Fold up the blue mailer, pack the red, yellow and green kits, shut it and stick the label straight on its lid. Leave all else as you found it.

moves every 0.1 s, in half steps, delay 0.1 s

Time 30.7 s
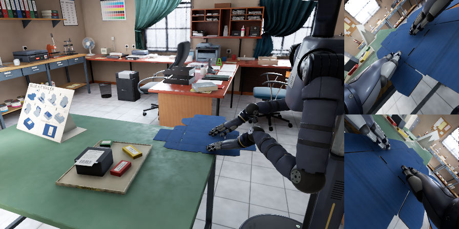C522 R578659544485599500401485493030t556604574i527643597m505654601r482645597l461621588e686606566 L567659496489599508579514440030t555396574i527356596m504346600r483355597l460377585e604614397

R507508499 L501486498
R506508501m500486514 L483476508495504496500m503515513
R506506501 L460470521495508496500m502513511
Rm500487513 L427472540497512497500
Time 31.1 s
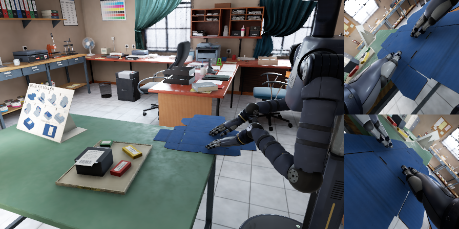C522 R578658544486599500401486493030t556604574i527643597m505653603r482645598l461621588e686606566 L564654497491599507578512438023t555396574i527357597m506360613r483355598l460377585e600614399

R504508502m500487512 L401476554497516497500m500501501e405488549
L387478561499518497500m498491493e398478555
L386480563501518498500m498488490e406472556
L387490561501518498500m498490491e416468559
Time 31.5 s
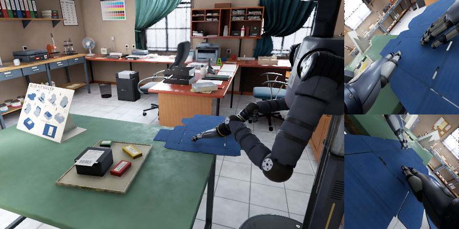C522 R578658544486599500401486493029t556604574i527643597m505652604r482645598l461621588e686606567 L541650510493600507569509429026t555396574i527357597m505354609r483355598l460377585e580610411

Rm499488510 L389498562500518500500m499493493e423464564
L387508561500518500500m500495495e429460569
Rm499489510 L389516562500516500500m500497497e435456576
Rm499488510 L392520559500516500500
